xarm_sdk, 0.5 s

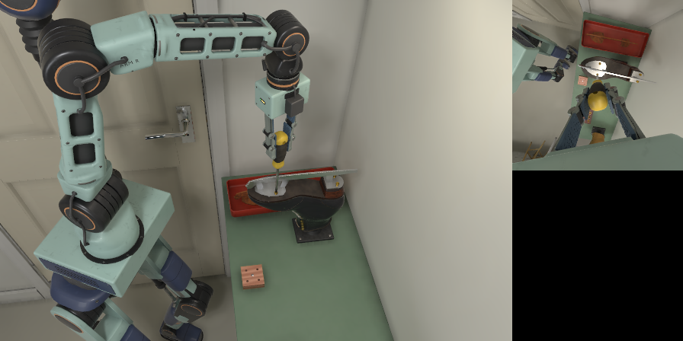R 355 258 1197, 0 -1 -100, 57 82 0, 32. Base. Camera 539 -384 1891, -23 61 -76, 94 35 0
arm.set_servo_cartesian([355.2, 258.3, 1196.6, -179.9, 0.4, 145.3])
arm.set_gripper_position(195)
base.move(0.0, 0.0, 0.0)

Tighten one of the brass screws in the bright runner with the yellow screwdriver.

arm.set_servo_cartesian([354.7, 258.0, 1193.4, -180.6, 0.5, 85.6])
arm.set_gripper_position(1)
base.move(-0.1, -0.1, 0.0)
